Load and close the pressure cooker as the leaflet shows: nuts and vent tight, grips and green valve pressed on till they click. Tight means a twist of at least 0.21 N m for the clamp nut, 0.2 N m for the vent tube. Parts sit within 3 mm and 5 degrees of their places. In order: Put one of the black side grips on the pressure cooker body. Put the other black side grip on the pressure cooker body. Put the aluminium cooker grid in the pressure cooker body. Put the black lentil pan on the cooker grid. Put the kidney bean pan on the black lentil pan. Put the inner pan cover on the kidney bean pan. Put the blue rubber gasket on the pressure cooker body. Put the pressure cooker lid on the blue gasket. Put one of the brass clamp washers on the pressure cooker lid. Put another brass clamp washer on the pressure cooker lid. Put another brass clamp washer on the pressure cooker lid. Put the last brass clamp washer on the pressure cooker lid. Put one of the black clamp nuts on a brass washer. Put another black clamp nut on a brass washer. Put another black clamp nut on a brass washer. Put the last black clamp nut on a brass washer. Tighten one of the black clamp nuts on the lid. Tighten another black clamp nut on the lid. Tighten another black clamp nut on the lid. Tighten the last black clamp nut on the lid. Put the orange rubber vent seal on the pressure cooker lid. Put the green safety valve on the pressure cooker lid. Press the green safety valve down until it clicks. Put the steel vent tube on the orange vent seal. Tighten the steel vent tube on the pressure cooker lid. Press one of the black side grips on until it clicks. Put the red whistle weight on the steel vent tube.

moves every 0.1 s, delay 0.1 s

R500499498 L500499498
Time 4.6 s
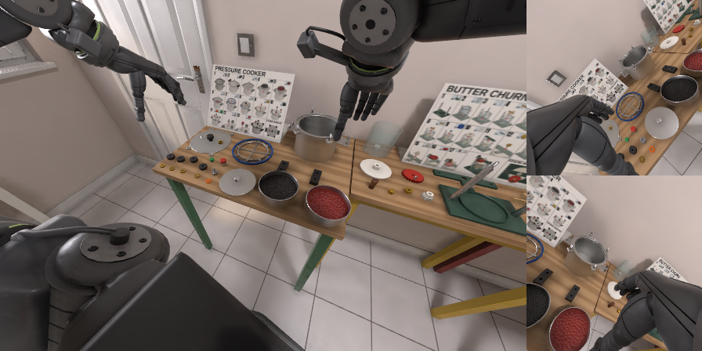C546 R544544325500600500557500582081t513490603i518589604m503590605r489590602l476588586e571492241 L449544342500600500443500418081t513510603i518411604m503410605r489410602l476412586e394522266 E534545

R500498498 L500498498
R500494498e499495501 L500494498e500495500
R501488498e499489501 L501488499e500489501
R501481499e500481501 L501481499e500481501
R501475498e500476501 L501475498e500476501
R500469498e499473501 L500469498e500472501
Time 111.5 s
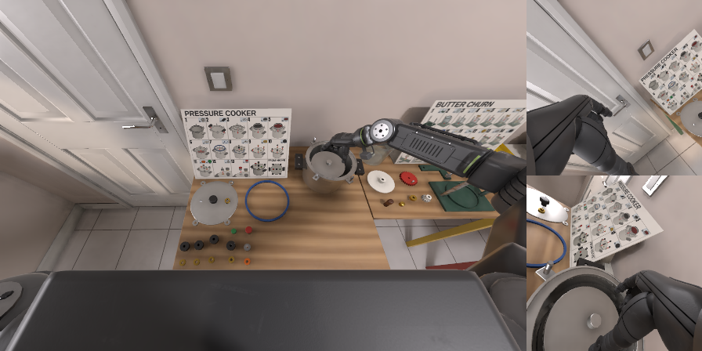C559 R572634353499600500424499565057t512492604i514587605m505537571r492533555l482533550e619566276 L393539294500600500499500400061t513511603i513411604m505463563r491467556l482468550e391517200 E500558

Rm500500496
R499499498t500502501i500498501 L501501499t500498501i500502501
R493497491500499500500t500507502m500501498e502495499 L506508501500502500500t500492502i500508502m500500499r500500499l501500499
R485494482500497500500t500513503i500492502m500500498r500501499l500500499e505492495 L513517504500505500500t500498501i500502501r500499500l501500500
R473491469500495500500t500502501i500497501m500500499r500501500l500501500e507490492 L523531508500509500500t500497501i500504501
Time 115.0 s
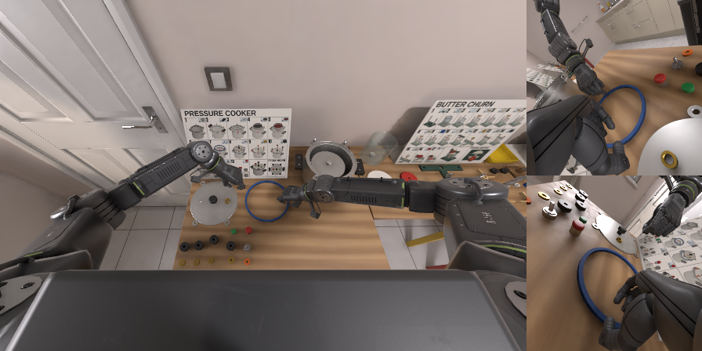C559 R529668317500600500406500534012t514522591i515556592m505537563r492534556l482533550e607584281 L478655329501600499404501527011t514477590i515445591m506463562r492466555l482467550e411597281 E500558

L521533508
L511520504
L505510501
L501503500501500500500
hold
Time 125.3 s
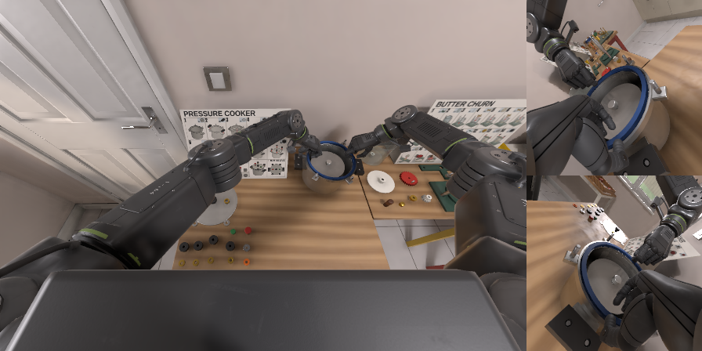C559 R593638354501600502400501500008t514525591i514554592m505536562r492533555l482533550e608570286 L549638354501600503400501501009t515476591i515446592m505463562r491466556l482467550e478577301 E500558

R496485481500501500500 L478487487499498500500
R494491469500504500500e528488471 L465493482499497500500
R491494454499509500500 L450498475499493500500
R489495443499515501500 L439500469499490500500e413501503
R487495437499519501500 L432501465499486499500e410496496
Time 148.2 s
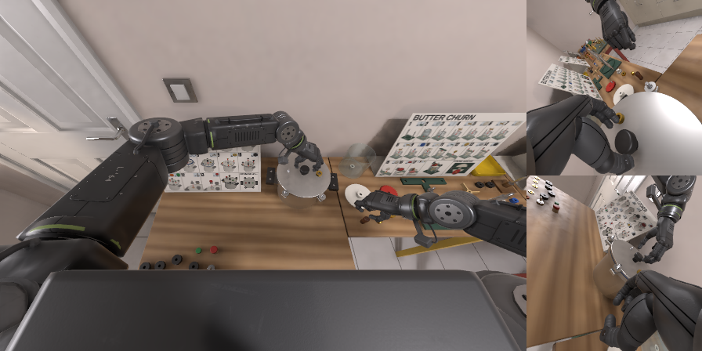C559 R582632293500600499424500565008t515525591i514554592m505536562r492533555l482533550e632547226 L542628335501600508401500511048t512491605i520431605m505431605r491467555l482468550e450571309 E500558

Lt500517499i495483499m500529468
Lt501515498i495487498m501520467
hold
Lt500504499
Lm500501495
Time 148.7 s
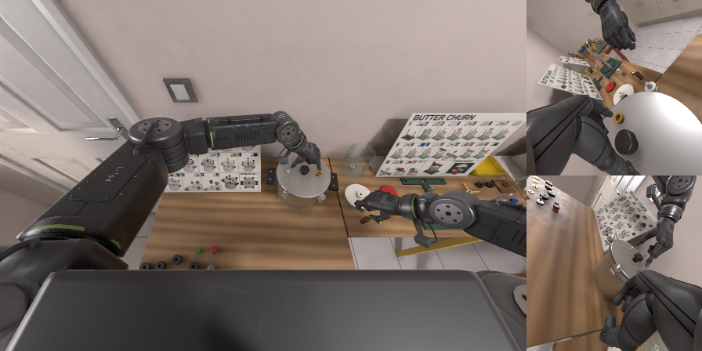C559 R582632293500600499424500565008t515525591i514554592m505536562r492533555l482533550e632547226 L542628335501600508401500511059t513509604i514413605m505463568r491467555l482468550e450571309 E500558

Lm500500496
hold
L495499494t500498501i500502501
L488497486t500493502i500507502m500500499r500500499l500499499
L476497475500502500500t500496501i500502500r500499500l500499500
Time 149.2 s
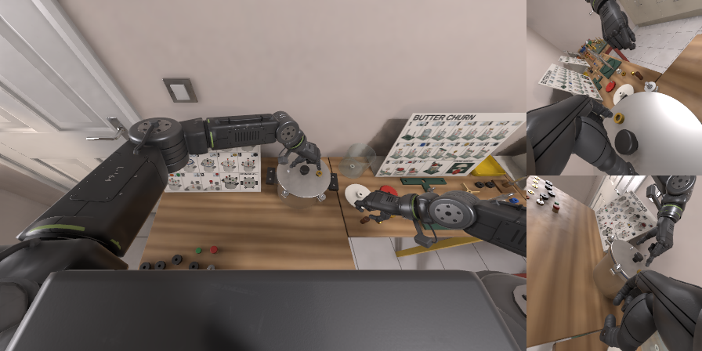C559 R582632293500600499424500565008t515525591i514554592m505536562r492533555l482533550e632547226 L541628335501600508401500511059t513510603i513413605m505464563r491467555l482468550e450571309 E500558

L464499463500503500500t500497501i500503501
L455503454499505500500t500493501i500507501m500500498r500500499l500500499
L449507449498505500500t500499500i499500500m500500501r500501500l500501500e447498490
L446511448498506501500t500496501i500503501m500500501
L445514449498507501500t500502499i500497499r500500501
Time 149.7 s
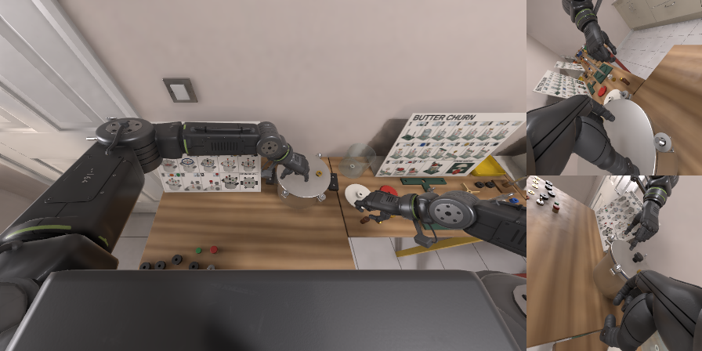C559 R582632293500600499424500565008t515525591i514554592m505536562r492533555l482533550e632547226 L529628322502600509401500515047t513502605i513421607m505464561r492466555l482467549e434570308 E500558

L445517449497508501500t500498497i500501497
L445519450497508501500t500499497i500499498
L444520450497508501500t500497494i500504491
L444521451497509501500t500496494i500503494
L444521451498509501500t500495494i500503494
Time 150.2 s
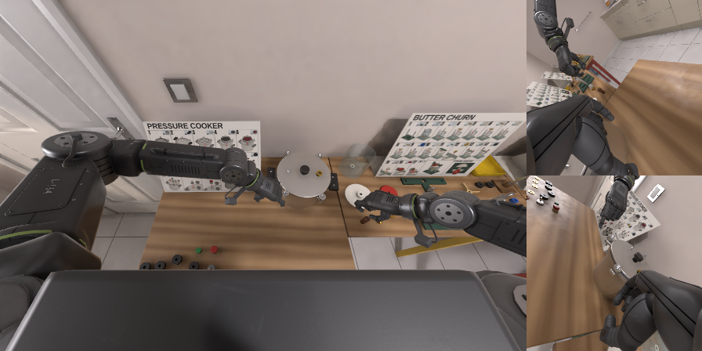C559 R582631293500600499424500565008t515525591i514554592m505536562r492533555l482533550e632547226 L507635303502600506403500524045t513500602i513422603m505464562r492466556l482468550e413571299 E500558

L444521451498509501500t500495493i500504494e456498465
L444521451498509501500t500495493i500504494
L444520451497509501500t500495495i500504494
L444520451497508501500t500496497i500504497
L443520451498508501500t500497499i500501500
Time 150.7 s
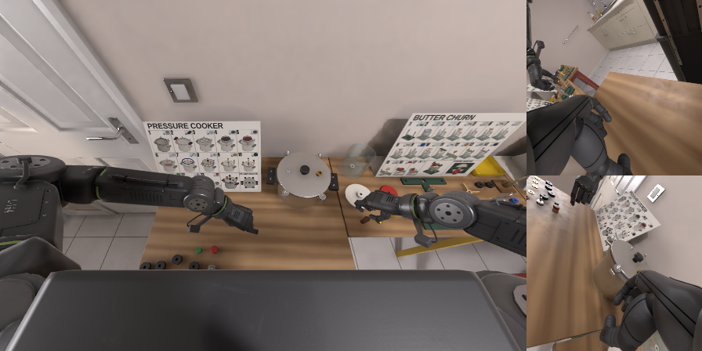C559 R582631293500600499424500565008t515525591i514554592m505536562r492533555l482533550e632547226 L485643284502600504407500536033t513491592i513429593m505464562r492466556l482468550e396571285 E500558

L444521451498508501500t499497500i500502500m500500499r500500499
L444521451498508501500t500498500i500502500m500499500r500499500
L445523452498507501500t500495500i500503499m500500501r500499500
L445525452498506501500i501505500m500500501r500500501
L449528455498505501500t500500499i500501500e483493455
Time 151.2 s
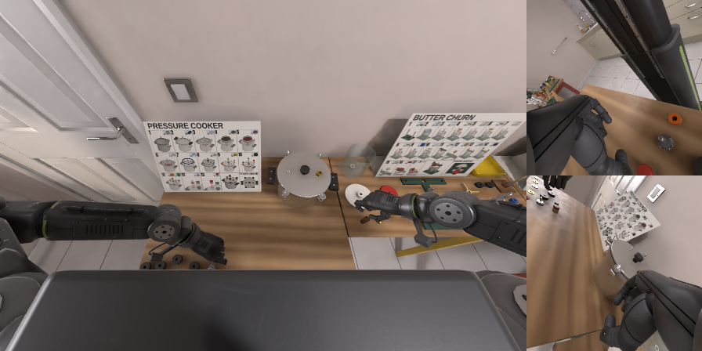C559 R582631294500600499424500565008t515525591i514554592m505536562r492533555l482533550e632547227 L463651266501600502411500545026t513487591i513433592m505463562r492466555l482468550e382568266 E500558

L455531460499505502500t500498499i500503499m500500498r500500499l501499499e488498462
L464532469t500499500i500502500m500500499r500500499l500499500
L475531478t500501500i500503499
L485525487t500501500i500501500m500500501
L493516493i500501500
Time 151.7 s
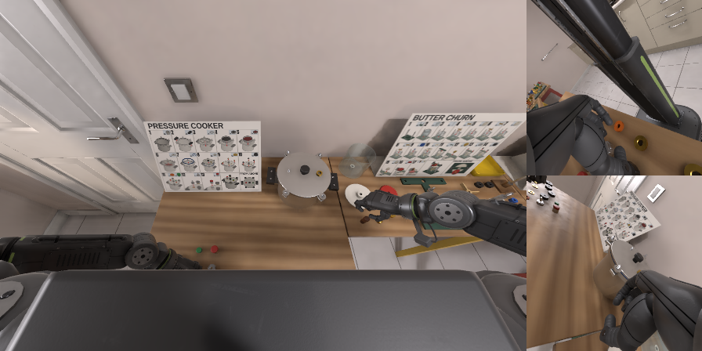C559 R582631294500600499424500565008t515525591i514554592m505536562r492533555l482533550e632547227 L447664252500600501413500550021t513484590i514438591m505463562r492466555l482467550e378567253 E500558

Lt501496500i501504500m500500499r500500499l501500499
Lt501500500i500501500m501500500r500500501l501500500
Lt500497500i500503500m500500499r500500499l500500499
Lt500500501i499498500m500500501r500500501l500500501
hold
Lt500501500
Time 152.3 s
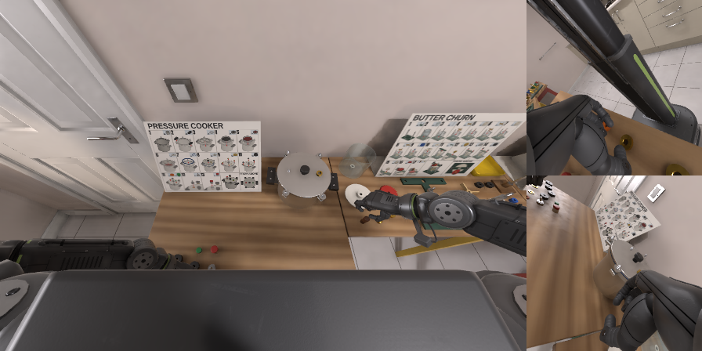C559 R582632294500600499424500565008t515525591i514554592m505536562r492533555l482533550e632547227 L445668250500600501414500550018t514482590i514441591m505463562r492466555l482467549e378569253 E500558

L500500500
L501500500
hold
hold
hold
L499511500
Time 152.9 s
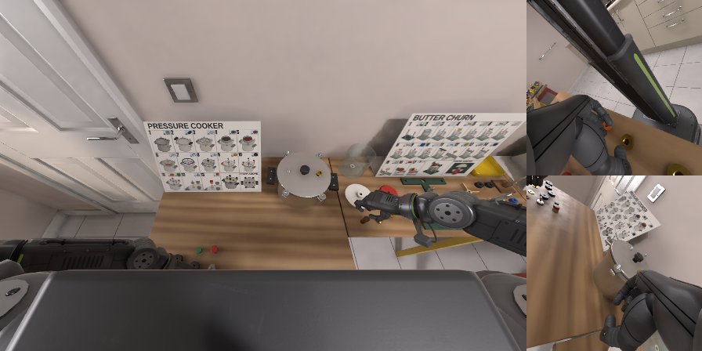C559 R582632294500600499424500565008t515525591i514554592m505536562r492533555l482533550e632547227 L445668250500600501414499550020t514483590i514438591m505463563r492466556l482467550e378569253 E500558

L499520501499501499500
L499525501
L500521501
L500514500
hold
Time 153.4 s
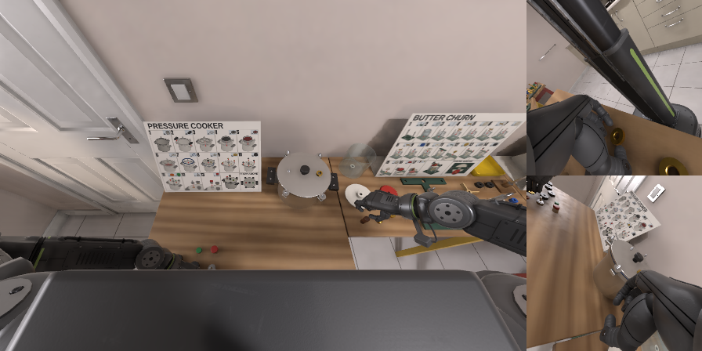C559 R582632294500600499424501565008t515525591i514554592m505536562r492533555l482533550e632547227 L445675251501600499414501551020t514483590i514438591m505463563r492466556l482467550e380573256 E500558

hold
Lt500497501i500502501
Lt501492500i501508501
Lt501492501i501505501
Lt501496499i501504499m500500499r500500499l500500499
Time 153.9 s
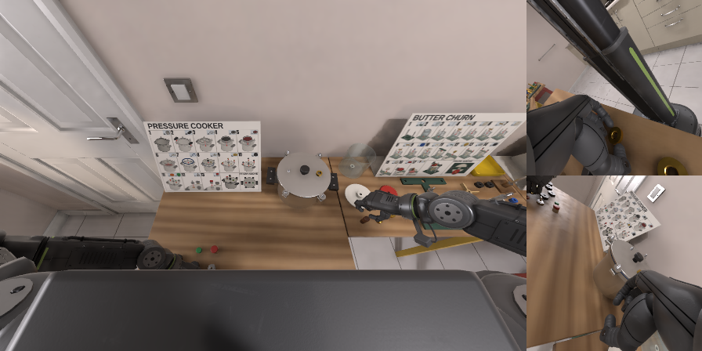C559 R582632294500600499424500565008t515525591i514554592m505536562r492533555l482533550e632547227 L445675251501600499414501551014t514479590i514443591m505463563r492466556l482467550e381574257 E500558

L499501499t501493497i501507497m500500497r500500497l500500498
Lt501490496i502509496l501500498
Lt501491497i501508497m500500497l501500498
Lt501490497i501509497m500500497r500500498l501500498
Lt501490496i501510496r500500498l500500498
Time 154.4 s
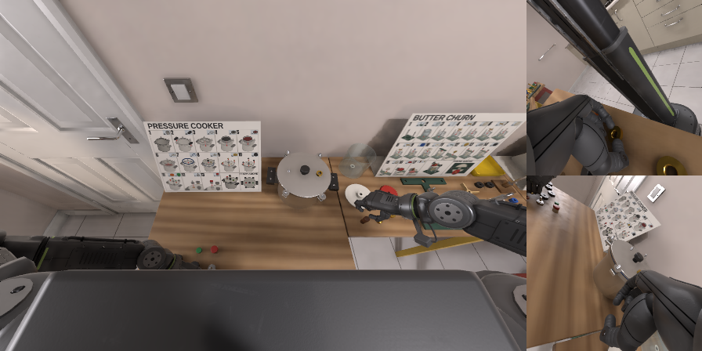C559 R582632294500600499424500565008t515525591i514554592m505536562r492533555l482533550e632547227 L445676251501600500414501551009t514475589i515445590m505463559r492466553l483467548e381575257 E500558

Lm500500497r500500498l500500498
Lt501490496i502511496r500500498l500500498
hold
Lm500500498r500500498l500500498
L499499499
L499496499
L500491500t501489495m500499498r500499499l500499499
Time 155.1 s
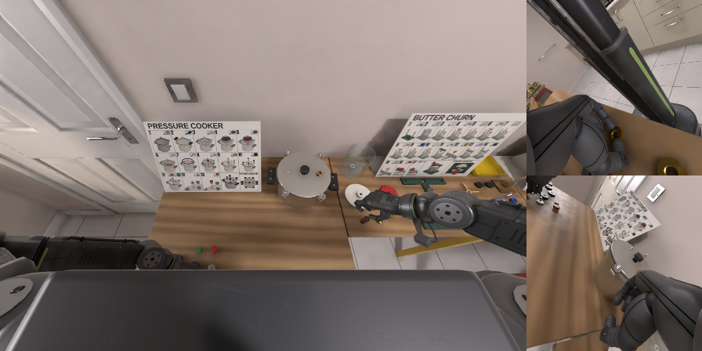C559 R582632294500600499424500565008t515525591i514554592m505536562r492533555l482533550e632547227 L445675251501600499414501551008t514475590i515446591m505463554r492466549l482467544e381574257 E500558

L502485501
L506477504
L512469508
L520463515i502510495r499499499l500499499
L528461522
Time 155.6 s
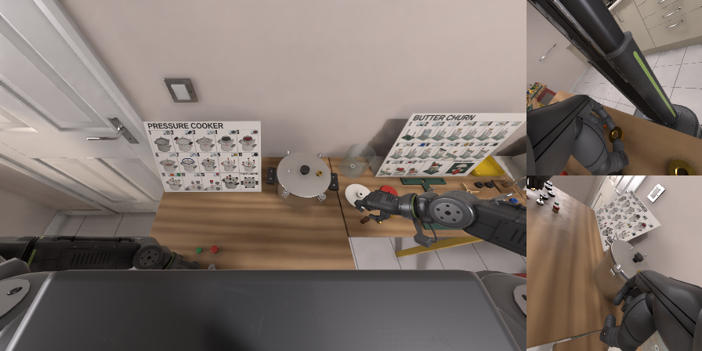C559 R582632294500600499424500565008t515525591i514554592m505536562r492533555l482533550e632547227 L447669252501600500414501551009t514475590i515446591m505462552r492465548l482466543e379571255 E500558

L534462526
L537465530e509501527
L539468531e513503534
L540471533
L541473533
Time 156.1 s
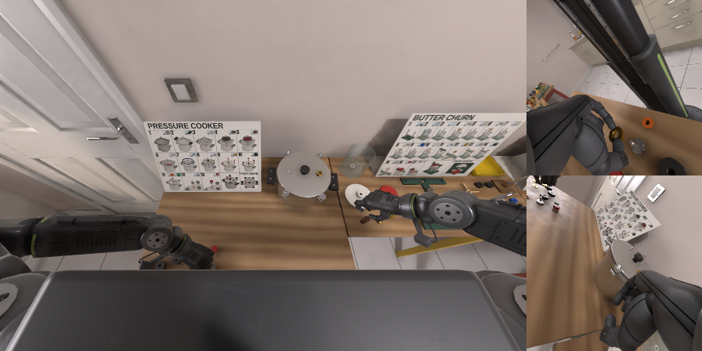C559 R582632294500600499424500565008t515525591i514554592m505536562r492533555l482533550e632547227 L459654262500600500414500551009t514475590i516446591m505462552r491465547l481465542e381570262 E500558

L541474533
L541475533
L542476534501499500500
L542476535
L542477535
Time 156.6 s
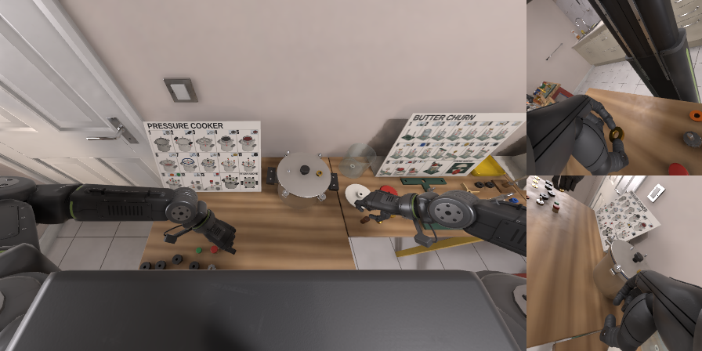C559 R582631294500600499424500565008t515525591i514554592m505536562r492533555l482533550e632547227 L476644276500600500414500551009t514475590i516446591m505462552r491465547l481465542e390572278 E500558

L542477535
L542478535
L543479535e539495535
L542481536
L543482536
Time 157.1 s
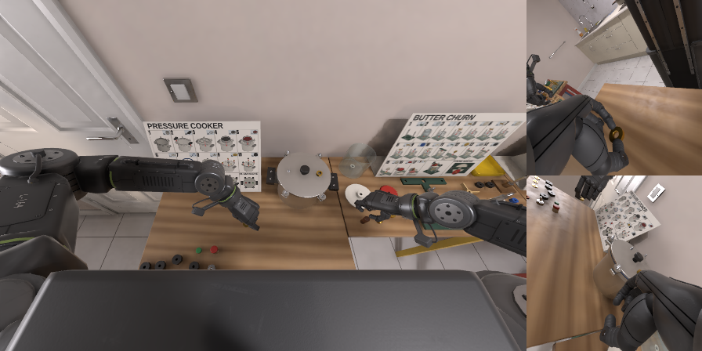C559 R582631293500600499424501565008t515525591i514554592m505536562r492533555l482533550e632547226 L493635290500600500414500551009t514475590i516446591m505462552r491465547l481465542e404572293 E500558

L543484537
L543486537
L543489537
L541494536
L538501533e545503515
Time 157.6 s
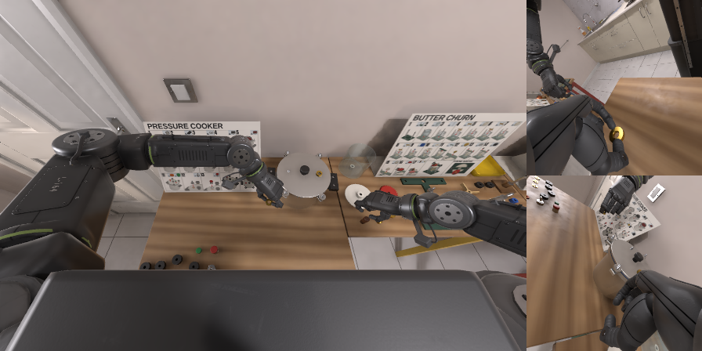C559 R582632293500600499424500565008t515525591i514554592m505536562r492533555l482533550e632547226 L510630305500600500414500551009t514475590i516446591m505462552r491465547l481465542e421571303 E500558

L532508528
L523514520
L514515512
L506511506
hold
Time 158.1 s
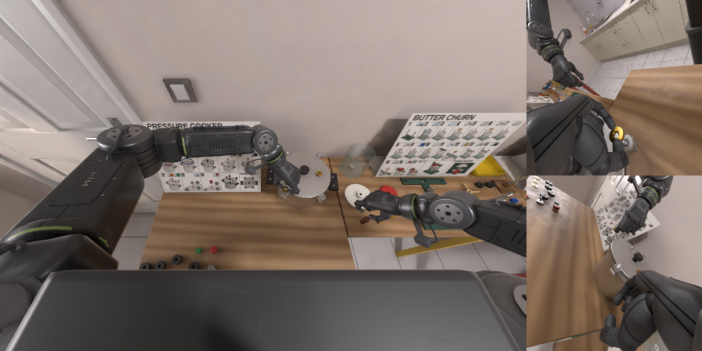C559 R582632293500600499424500565008t515525591i514554592m505536562r492533555l482533550e632547226 L523632315500600499414500551009t514475590i516446591m505462552r491465547l481465542e435573307 E500558

hold
hold
hold
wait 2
L497499499
hold
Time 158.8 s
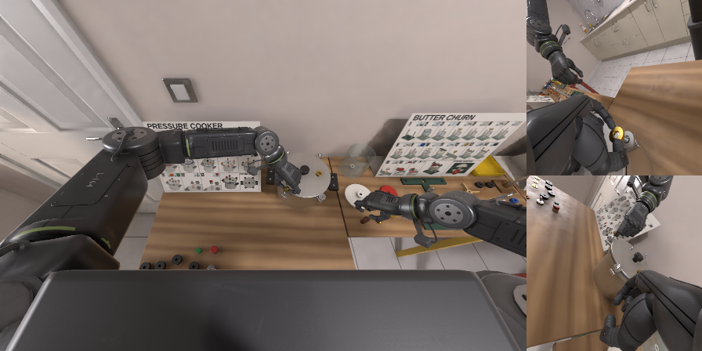C559 R582632293500600499424500565008t515525591i514554592m505536562r492533555l482533550e632547226 L524634316500600500414500550009t514475590i516446591m505462552r491465547l481465542e436574307 E500558

hold
Lt502489495i501510494r500499500
hold
hold
L500502498
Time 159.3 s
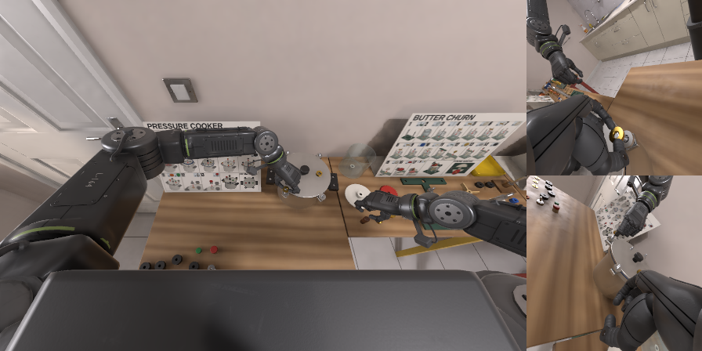C559 R582632293500600499424500565008t515525591i514554592m505536562r492533555l482533550e632547226 L523634316500600500414500550009t515475591i515446591m505462552r491464547l481465542e436574307 E500558

L501506498
L501508498
L500508498
L500507499
L499506499
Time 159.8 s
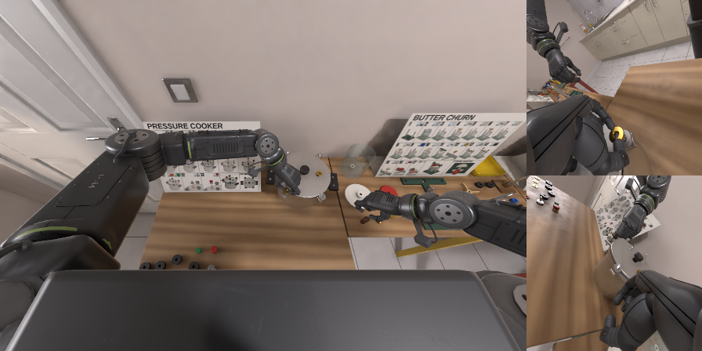C559 R582632293500600499424500565008t515525591i514554592m505536562r492533555l482533550e632547226 L524636316500600500414500550009t515475591i515446591m505462552r491464547l481465542e437575307 E500558

L499506499
L499506499t501492496i502508496
Lt500497499i500503499
L499502499t500501500i500499500
Lt500502500
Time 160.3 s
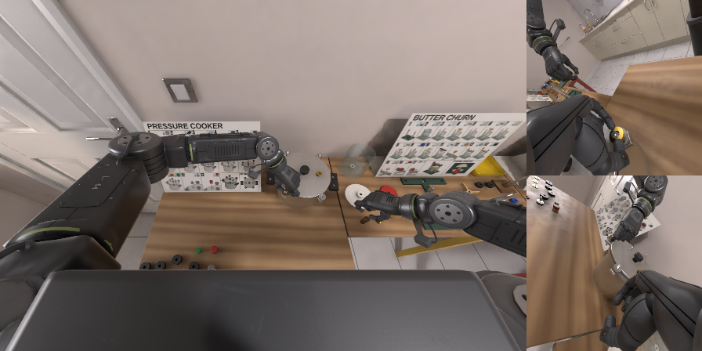C559 R582632293500600499424500565008t515525591i514554592m505536562r492533555l482533550e632547226 L524639316500600500414500551009t515476591i515446591m505462552r491464547l481465542e437577306 E500558

Lt500503500i500497500
Lt499506500i499495500m500501503r500501502l500501502
Li499495500m500500505r500502503
Lt499503500m500500506r500502506l501502505
Lm500500505l501501503
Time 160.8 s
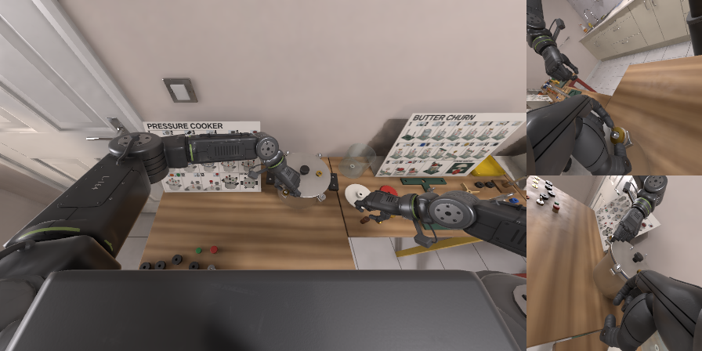C559 R582632293500600499424500565008t515525591i514554592m505536562r492533555l482533550e632547226 L524639316500600500414500550017t514481590i514441591m505463556r491465549l481466544e437577306 E500558

Lm500501504
Lm500501503r500500502l500500501
Lm500500502r500500502l500500501
Ll500500501
Lm500500501l500500501
Ll500500501
R504497501 L499495499l500500501
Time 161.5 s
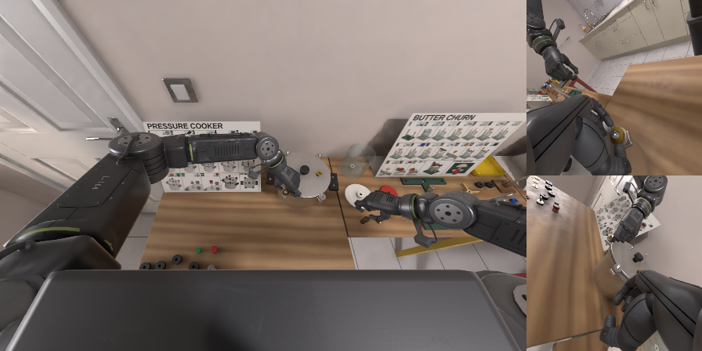C559 R582632293500600499424500565008t515525591i514554592m505536562r492533555l482533550e632547226 L524639316500600500414500550018t514482590i514440591m505463562r491466555l482467548e437577306 E500558

R513494504 L498488498
R527489509 L495485496t500502500i500498500l501500501
R540484514 L490488493
R545481516501500500500 L481496486e481494498
R543481516 L469505478
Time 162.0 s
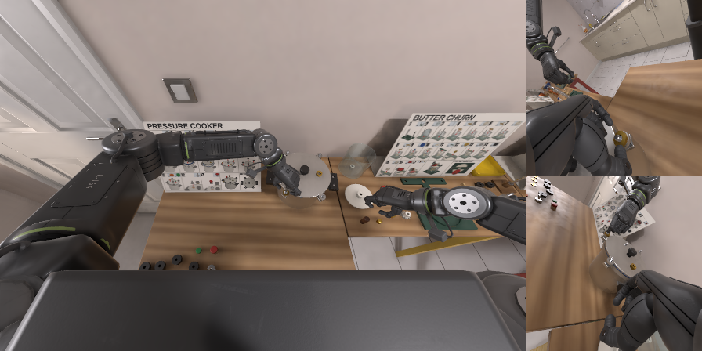C559 R591628296500600499424501565008t515525591i514554592m505536562r492533555l482533550e632546224 L522635315500600500414500550020t514483590i514438591m505464562r491466555l482467550e435575306 E500558

R532485511 L457511470
R518491506 L447516463
L442518460499501500500
L439519458e447501471
L439519457
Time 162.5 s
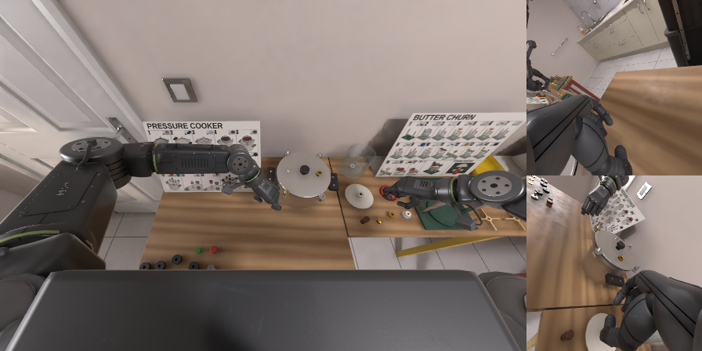C559 R602624300500600500424500565008t515525591i514554592m505536562r492533555l482533550e631546222 L504640303500600501414500551020t514483590i514438591m505464562r491466555l482467550e419575301 E500558

L439519457
L440520457
L439520457
L439520456
L439519457
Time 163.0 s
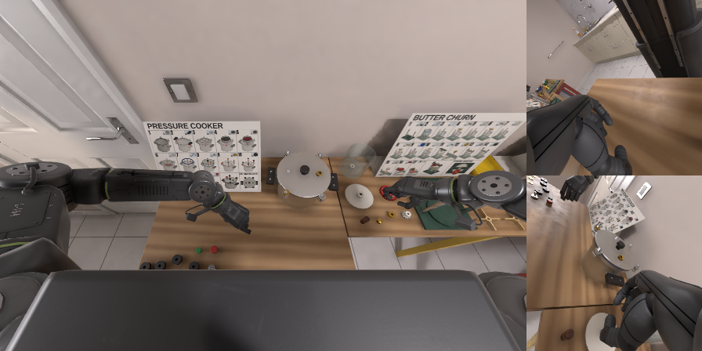C559 R602624300500600500424500565008t515525591i514554592m505536562r492533555l482533550e631546222 L481648287500600500414500551020t514483590i514438591m505464562r491466555l482467550e398575286 E500558

L439519457
L439519457e467484450
L440519458
L440519458
L440519458
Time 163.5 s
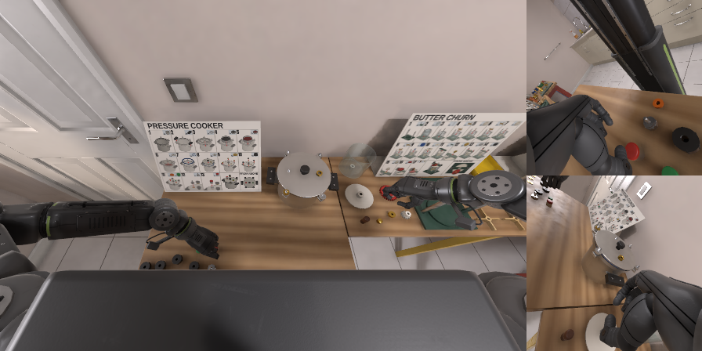C559 R602624301500600500424500565008t515525591i514554592m505536562r492533555l482533550e632546223 L457655271500600500414500551020t514483590i514438591m505464562r491466555l482467550e382570265 E500558

L440520458
L442519459
L446517462500500501500
L455515468
L467515477
